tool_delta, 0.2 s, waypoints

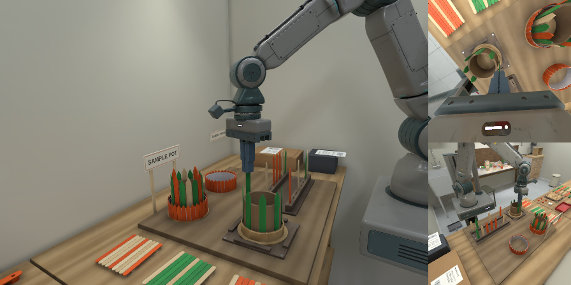R 76 191 582, 0 100 0, -59 0 81, 1. Camera 363, -1 21 98, 100 4 0

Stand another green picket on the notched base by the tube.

R503498512500501500499
